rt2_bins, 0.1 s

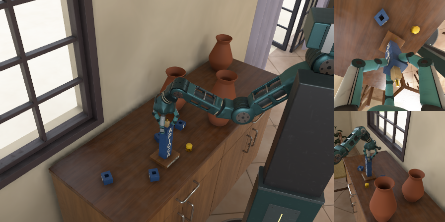R 24 541 190, 0 -1 -100, -39 -92 1, 38, tips 0 -14 146, 29 17 152, -29 17 152. Base. Camera -996 283 1094, 77 19 -61, 27 -96 5

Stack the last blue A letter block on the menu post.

0 128 128 128 128 128 128 215 128 126 128 130 129 129 126 128 129 128 128 128
